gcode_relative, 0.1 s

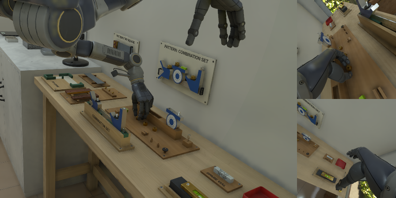R 411 -321 442, 0 0 -100, 100 0 0, 96, tips 15 -12 123, 21 106 124, 4 106 125, -13 107 122, -28 104 102. L 583 170 20, 0 0 -100, 0 100 0, 26, tips 15 -26 125, 24 -67 125, 6 -67 126, -10 -40 66, -21 -39 60. Base. Camera -96 -798 534, 56 75 -34, 82 -56 12

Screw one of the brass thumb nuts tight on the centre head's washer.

T2 G91 G1 X0.0 Y0.0 Z0.0 A-0.2 B0.1 C0.0 S25.1
